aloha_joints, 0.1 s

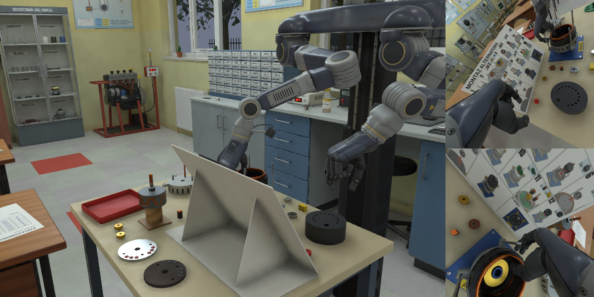R joints -70 79 114 97 -69 -50 -46, 429 -105 927, -32 -20 -93, 93 10 -35, 25, tips 16 27 124, 24 67 126, 7 67 125, -10 41 61, -22 40 55. L joints 90 61 -92 111 79 -65 -28, 404 271 1020, 0 0 -100, -71 71 0, 18, tips 16 -24 124, 15 -70 126, 7 -44 74, -10 -40 66, -21 -39 59. Torso joints 698. Base. Camera 1115 777 1360, -56 -78 -28, -81 59 -3
[1.573, 1.069, -1.601, 1.938, 1.376, -1.139, -0.491, 0.19, 0.016, -0.024, 0.124, 0.015, -0.070, 0.126, 0.007, -0.044, 0.074, -0.010, -0.040, 0.066, -0.021, -0.039, 0.059, -1.223, 1.379, 1.995, 1.694, -1.206, -0.867, -0.803, 0.26, 0.016, 0.027, 0.124, 0.024, 0.067, 0.126, 0.007, 0.067, 0.125, -0.010, 0.041, 0.061, -0.022, 0.040, 0.055, 0.698, 0.000, 0.000, 0.000]

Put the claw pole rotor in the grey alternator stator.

[1.573, 1.070, -1.601, 1.939, 1.376, -1.139, -0.491, 0.19, 0.016, -0.024, 0.124, 0.015, -0.070, 0.126, 0.006, -0.044, 0.073, -0.010, -0.040, 0.065, -0.021, -0.038, 0.059, -1.226, 1.386, 1.989, 1.702, -1.213, -0.874, -0.803, 0.27, 0.016, 0.026, 0.124, 0.024, 0.067, 0.126, 0.007, 0.067, 0.125, -0.010, 0.041, 0.065, -0.021, 0.040, 0.058, 0.698, 0.000, 0.000, 0.000]
